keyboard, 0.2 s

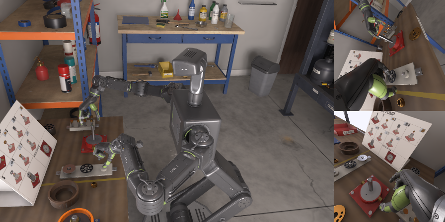R -363 882 1226, 24 92 -32, -89 7 -46, 47, tips 15 5 125, 15 89 125, 6 44 75, -10 40 67, -22 39 60. L -246 911 949, -37 92 -15, 57 10 -82, 24, tips 15 -20 124, 15 -74 126, 7 -43 74, -10 -40 66, -21 -39 59. Base. Camera 992, 3 54 84, 100 -6 0

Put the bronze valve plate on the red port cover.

R> d39 s6 i1 q8 L> a13 f6 s37 k5 e6 j2
